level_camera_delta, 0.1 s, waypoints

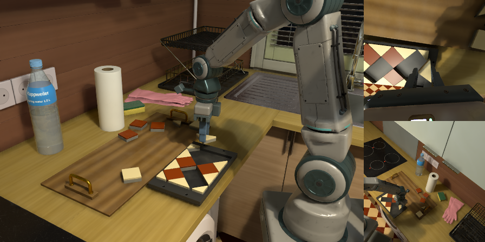R 80 483 915, 0 100 0, 28 0 96, 33. Base. Camera 559, 1 43 90, 100 -2 0

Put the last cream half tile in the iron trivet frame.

R508508488500510500467 B500500500
